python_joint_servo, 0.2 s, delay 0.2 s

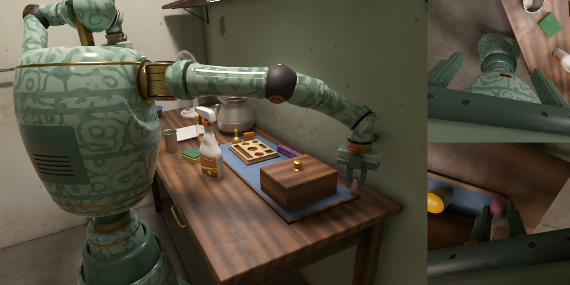R joints 86 95 -120 52 141 -68 -17, 212 -771 47, 1 0 -100, -32 -95 0, 24. L joints 149 28 -103 119 163 -97 112, 340 78 389, 0 0 -100, 0 -100 0, 110. Torso joints 271. Base. Camera -656 -639 560, 86 32 -39, 31 -95 -9
right.servo_j([1.507, 1.658, -2.099, 0.900, 2.464, -1.179, -0.291])
right.gripper.move(0.024)
left.servo_j([2.603, 0.482, -1.805, 2.071, 2.838, -1.692, 1.952])
left.gripper.move(0.110)
torso.move(0.271)
base.move(0.000, 0.000, 0.000)

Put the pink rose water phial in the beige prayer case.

right.servo_j([1.552, 1.724, -1.998, 0.969, 2.348, -1.275, -0.194])
right.gripper.move(0.022)
left.servo_j([2.603, 0.483, -1.805, 2.072, 2.838, -1.692, 1.952])
